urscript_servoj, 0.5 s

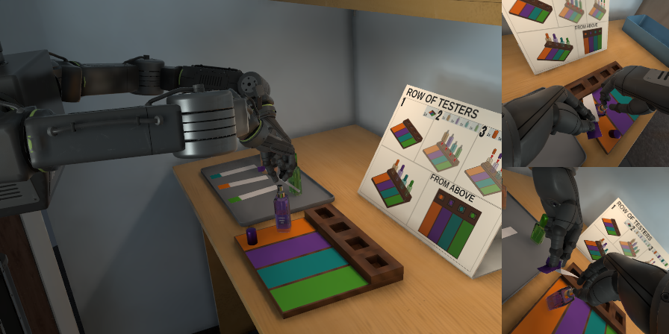R joints 88 8 -103 88 51 -66 81, 548 86 149, 0 0 -100, 98 22 0, 5, tips 13 31 105, 20 48 105, 5 48 105, -8 34 56, -18 33 50. L joints 73 48 -83 82 111 -59 34, 541 147 156, -51 -59 -62, -84 22 49, 0, tips 12 -31 106, 19 -40 105, 5 -39 106, -8 -36 47, -18 -35 43. Torso joints 752. Base. Camera 344 -901 604, 13 91 -39, 97 -19 -12
servoj([1.5419, 0.1355, -1.8031, 1.5383, 0.8855, -1.1513, 1.4086]) # right
rq_move(240) # right
set_thumb([0.013, 0.031, 0.105]) # right
set_index([0.020, 0.048, 0.105]) # right
set_middle([0.005, 0.048, 0.105]) # right
set_ring([-0.008, 0.034, 0.056]) # right
set_little([-0.018, 0.033, 0.050]) # right
servoj([1.2768, 0.8337, -1.4476, 1.4291, 1.9296, -1.0338, 0.6004]) # left
rq_move(255) # left
set_thumb([0.012, -0.031, 0.106]) # left
set_index([0.019, -0.040, 0.105]) # left
set_middle([0.005, -0.039, 0.106]) # left
set_ring([-0.008, -0.036, 0.047]) # left
set_little([-0.018, -0.035, 0.043]) # left
set_torso([0.752])
set_base([0.000, 0.000, 0.0000])

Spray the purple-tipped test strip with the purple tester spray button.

servoj([1.5265, 0.1318, -1.8105, 1.5324, 0.8691, -1.1445, 1.4165]) # right
rq_move(255) # right
set_thumb([0.013, 0.037, 0.105]) # right
set_index([0.020, 0.044, 0.105]) # right
set_middle([0.005, 0.044, 0.105]) # right
set_ring([-0.009, 0.034, 0.055]) # right
servoj([1.2712, 0.8325, -1.4421, 1.4124, 1.9388, -1.0449, 0.5749]) # left
set_thumb([0.016, -0.058, 0.095]) # left
set_index([0.016, -0.030, 0.101]) # left
set_middle([0.004, -0.029, 0.100]) # left
set_ring([-0.009, -0.037, 0.047]) # left
set_little([-0.018, -0.034, 0.043]) # left
set_base([0.000, 0.000, -0.0002])
